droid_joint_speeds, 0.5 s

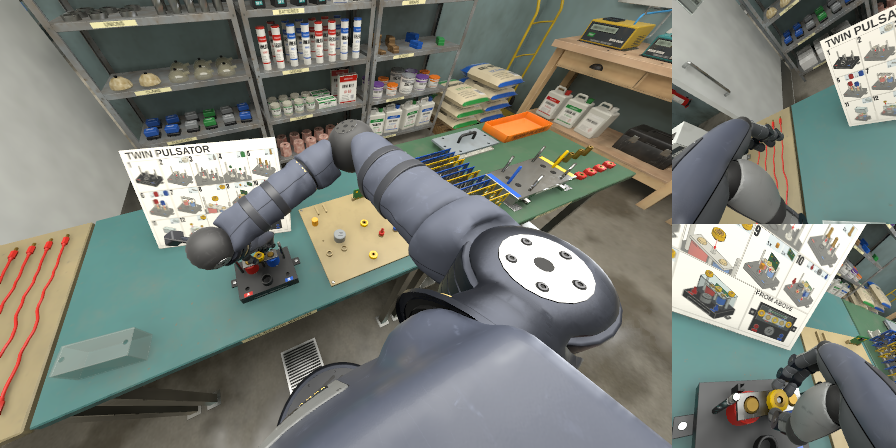R joints 85 18 -106 107 -123 103 -39, 486 -82 88, 1 1 -100, 64 -77 0, 18, tips 14 30 124, 25 63 125, 6 63 125, -10 41 59, -21 41 54. L joints 79 50 -48 104 62 -98 41, 574 264 348, 0 0 -100, -100 0 0, 96, tips 15 12 123, 21 -106 124, 4 -106 125, -13 -107 122, -28 -104 102. Torso joints 708. Base. Head -39 51. Camera 110 -48 606, 49 -39 -78, -63 -78 0

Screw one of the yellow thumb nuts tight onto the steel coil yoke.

[0.16, -0.32, -0.15, -0.86, 1.26, 0.07, 1.36, 0.96, 0.003, 0.002, -0.001, 0.000, 0.000, 0.000, 0.000, 0.000, 0.000, 0.000, 0.002, -0.003, 0.000, 0.002, -0.003, 0.02, -0.01, 0.00, -0.01, 0.00, -0.02, 0.00, 0.00, 0.000, 0.000, 0.000, 0.000, 0.000, 0.000, 0.000, 0.000, 0.000, 0.000, 0.000, 0.000, 0.000, 0.000, 0.000, -0.008, 0.000, 0.000, 0.000, 0.00, 0.00]
